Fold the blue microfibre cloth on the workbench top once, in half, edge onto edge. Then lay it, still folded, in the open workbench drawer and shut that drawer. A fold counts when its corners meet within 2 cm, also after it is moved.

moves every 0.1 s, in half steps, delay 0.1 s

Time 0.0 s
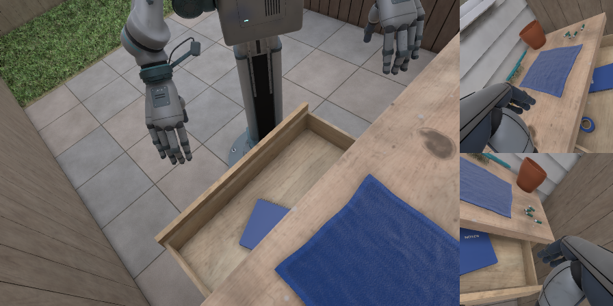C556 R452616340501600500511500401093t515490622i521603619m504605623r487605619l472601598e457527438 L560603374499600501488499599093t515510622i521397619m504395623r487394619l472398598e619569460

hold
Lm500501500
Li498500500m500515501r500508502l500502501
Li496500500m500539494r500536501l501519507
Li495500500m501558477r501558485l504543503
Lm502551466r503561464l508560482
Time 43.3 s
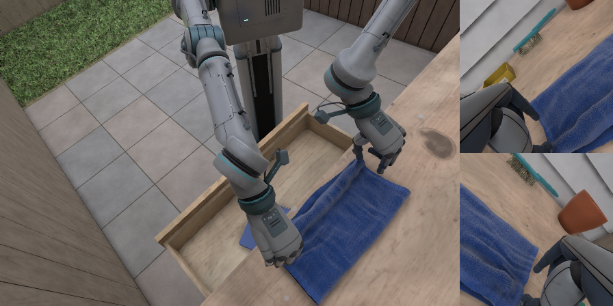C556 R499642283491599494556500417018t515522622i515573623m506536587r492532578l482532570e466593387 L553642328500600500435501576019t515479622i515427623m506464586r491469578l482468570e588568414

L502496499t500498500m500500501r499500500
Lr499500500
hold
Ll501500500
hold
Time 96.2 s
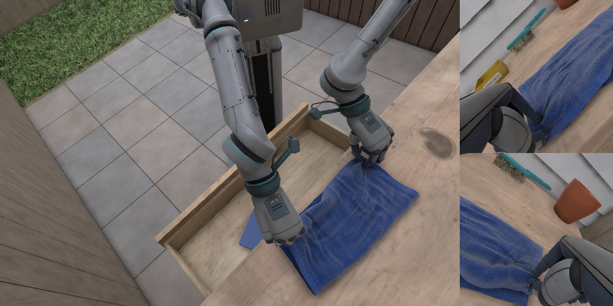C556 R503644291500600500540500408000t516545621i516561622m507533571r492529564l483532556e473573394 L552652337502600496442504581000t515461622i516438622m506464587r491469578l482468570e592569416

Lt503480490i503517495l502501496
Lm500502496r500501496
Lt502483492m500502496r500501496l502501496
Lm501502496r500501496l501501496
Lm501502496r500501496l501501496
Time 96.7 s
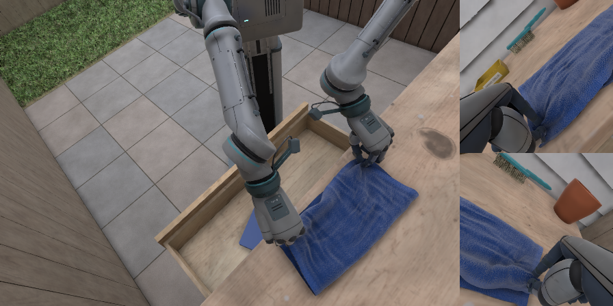C556 R503644291500600500540500408000t516545621i516561622m507533571r492529564l483532556e473573394 L553653337502600496442504581000t516457620i517441622m506465583r492470574l483469566e592569416

Li502515495m501501496r500501496l501500496
Lm500501496r500501496
Lm500501496r500501496l500500498
Lm500501496r500501496l500500498
Lt502483492m500501496r500500496
Lm500501496l500499499
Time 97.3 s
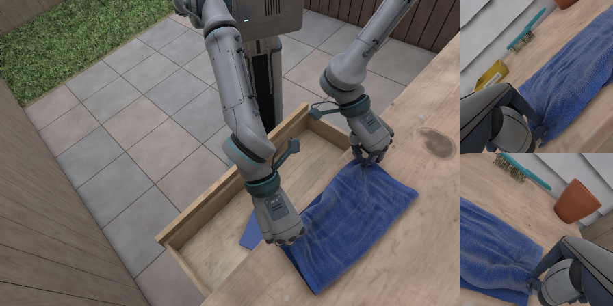C556 R503644291500600500540500408000t516545621i516561622m507533571r492529564l483532556e473573394 L552653337502600496442504581000t516457620i516440622m506465578r492472567l483470558e592569416

Lm500501496r500500497l500499499
Lm500501496r500500497
Lm500501496
Lm500501496r500499498
Lm500501496
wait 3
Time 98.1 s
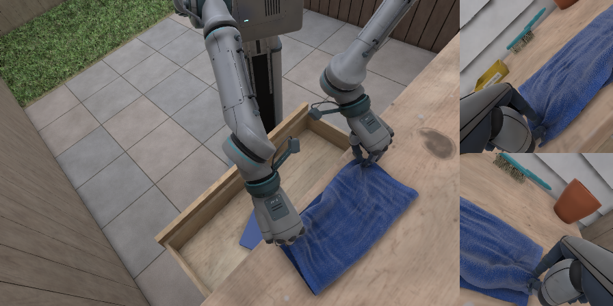C556 R503644291500600500540500408000t516545621i516561622m507533571r492529564l483532556e473573394 L552653337502600496442504581000t516456620i516440622m507467570r492471564l483469557e592569416

L500498500
L500492500
L500480500
L500470500
L500466500
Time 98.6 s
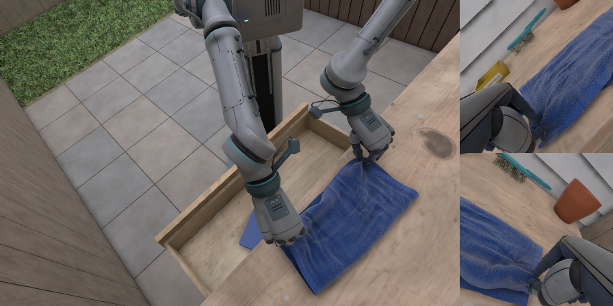C556 R503644291500600500540500408000t516545621i516561622m507533571r492529564l483532556e473573394 L552651337502600497442504581000t516456620i516440622m507467570r492471564l483469557e592568417

L500468500
L500476500
L500486500
L500494500
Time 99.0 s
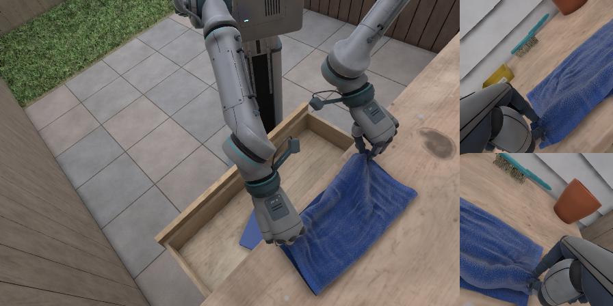C556 R503644291500600500540500408000t516545621i516561622m507533571r492529564l483532556e473573394 L552644337502600497442504581000t516456620i516440622m507467570r492471564l483469557e593565419

hold
hold
R498486501497500499500 L498486501497500499500
R494466502495500498500 L497468503497500497500
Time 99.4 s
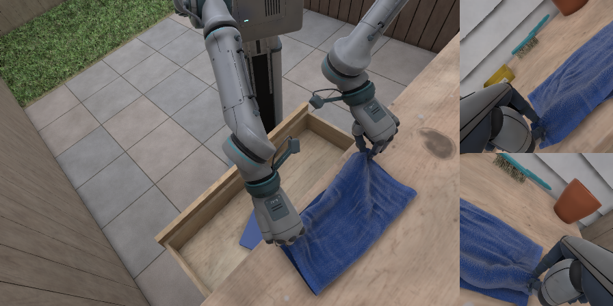C556 R503644291500600500540500408000t516545621i516561622m507533571r492529564l483532556e473573394 L552643337502600497442504581000t516456620i516440622m507467570r492471564l483469557e593564419

R486440503492500497500 L491442505494500496500
R482418505490500495500 L488420507494500496500
R479404506489502493500 L488406509494500496500
R479400506490502495500 L488400509493502494500e495464527
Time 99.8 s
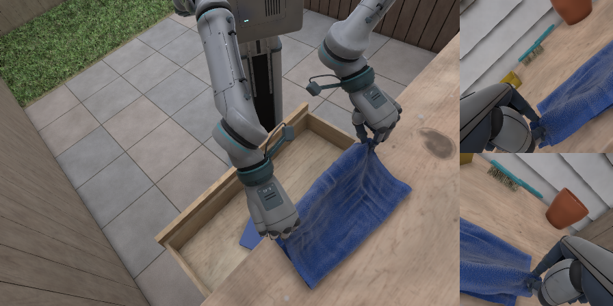C556 R501632291502600494540493409000t516545621i516561622m507533571r492529564l483532556e472563397 L551632337505600493442509581000t516456620i516440622m507467570r492471564l483469557e592559422

R482396505492500497500 L488396507494502496500
R485398506497500497500 L489400506497500497500
R485394506 L489396504
R487398505 L489398504500500500500
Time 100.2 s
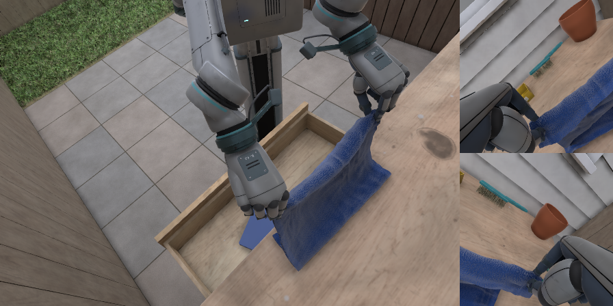C556 R497610292505599488539487409000t516545621i516561622m507533571r492529564l483532556e468553403 L549610339508599489443514581000t516456620i516440622m507467570r492471564l483469557e590551428

R488400507 L488400507
R485404510498502501500 L488404509
R484418515 L488416513
R487434516e497488510 L486432514
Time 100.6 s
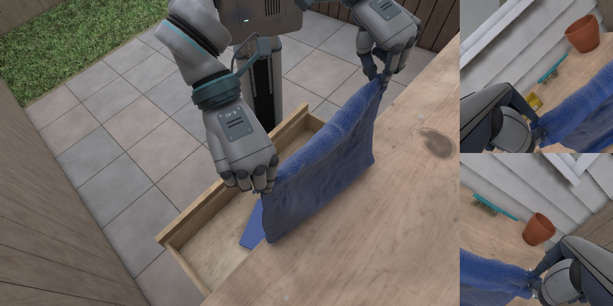C556 R494588294506599487539486409000t516545621i516561622m507533571r492529564l483532556e466548406 L546588340508599489443514581000t516456620i516440622m507467570r492471564l483469557e586544433

R491464510 L490464508
R500496500 L500496500
R514522482497500499500 L517522483
R532538466492500497500 L531538465
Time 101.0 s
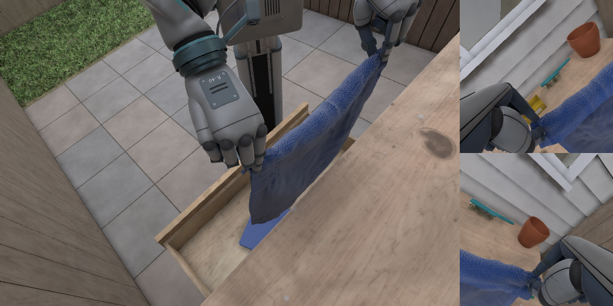C556 R492579296506599487538486409000t516545621i516561622m507533571r492529564l483532556e465546408 L544579343508599488443514581000t516456620i516440622m507467570r492471564l483469557e584541435

R544544453487500494500 L544544451
R552546444485498493500 L553546443
R553554443482498492500 L555554441
R552562446479500491500 L552562444
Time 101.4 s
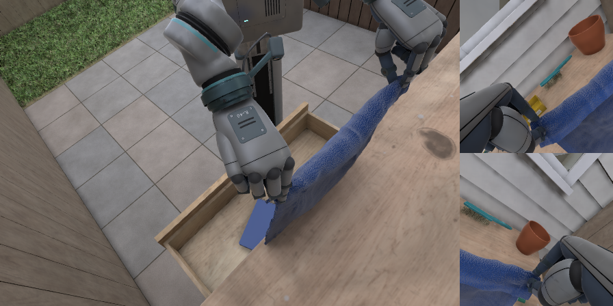C556 R501588286509597479538477410000t516546621i516561622m507533571r492529564l483532556e468555401 L553588333508599489443514581000t516456620i516440622m507467570r492471564l483469557e586546431

R547572450478500491500 L549572449
R544578453477500490500 L544578453
R543582456477500490500 L542580454
R539584457477500490500 L541582455499500498500
